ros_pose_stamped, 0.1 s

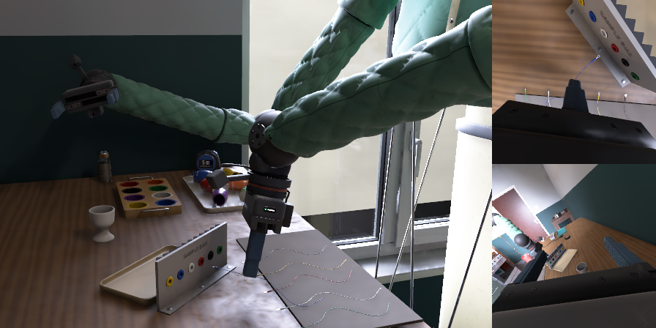R 859 -304 244, 38 92 -7, 89 -38 -23, 110. L 716 187 46, 25 6 -97, -35 -92 -15, 0. Camera 1098 892 431, -45 -85 -26, -88 47 1
right_pose: {position: {x: 0.8591, y: -0.3039, z: 0.2443}, orientation: {x: -0.652, y: -0.333, z: -0.517, w: 0.444}}
right_gripper: {position: 0.1100}
left_pose: {position: {x: 0.7156, y: 0.1875, z: 0.0457}, orientation: {x: -0.974, y: 0.188, z: -0.117, w: 0.056}}
left_gripper: {position: 0.0000}

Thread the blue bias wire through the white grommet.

right_pose: {position: {x: 0.8595, y: -0.3041, z: 0.2437}, orientation: {x: -0.652, y: -0.333, z: -0.517, w: 0.444}}
left_pose: {position: {x: 0.7336, y: 0.1943, z: 0.0460}, orientation: {x: -0.964, y: 0.226, z: -0.130, w: 0.061}}
left_gripper: {position: 0.0022}
